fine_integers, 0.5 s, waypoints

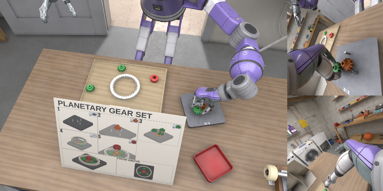R 464 -306 275, 74 41 -53, 48 -88 0, 96, tips 15 -12 123, 21 106 124, 4 106 125, -13 107 122. L 596 308 47, 36 -15 -92, 39 92 0, 20, tips 15 -22 124, 15 -67 126, 7 -45 63, -10 -42 56. Base. Camera 1100 215 905, -50 -14 -85, -27 96 0
46406,-30631,27501,-24784,-6318,-13709,9600,1493,-1202,12307,2112,10563,12424,394,10632,12533,-1255,10667,12163,59626,30754,4658,5408,26902,-1130,1953,1492,-2155,12408,1515,-6714,12555,663,-4502,6273,-989,-4231,5582,0,0,0

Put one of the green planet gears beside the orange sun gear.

46406,-30629,27503,-24784,-6317,-13710,9600,1492,-1200,12307,2113,10562,12425,393,10631,12533,-1256,10666,12164,59619,30753,3308,5402,26902,-1128,456,1598,-3568,12117,1705,-5320,12201,664,-4507,6269,-987,-4235,5574,-8,37,0
